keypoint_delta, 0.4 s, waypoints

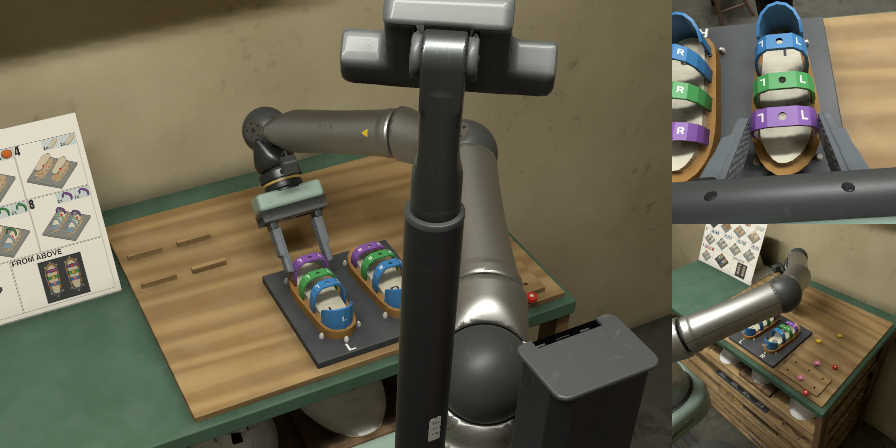R -53 1067 1307, 30 70 -65, -90 0 -43, 58. Base. Camera 1141, 0 61 80, 100 1 0

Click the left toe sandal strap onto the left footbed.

R500514501490500495508500503
